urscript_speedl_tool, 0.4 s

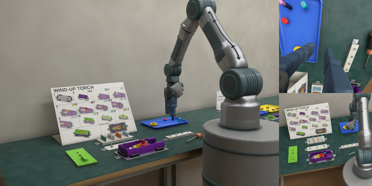R 178 357 1547, -1 100 -1, 40 0 -92, 34. Base. Camera 1245, 0 15 99, 100 2 0

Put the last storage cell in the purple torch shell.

speedl(in_tool([0.170, -0.155, 0.017, 0.00, 0.01, 0.10]), a=5)
rq_move(160)
set_base([0.000, 0.000, 0.000])
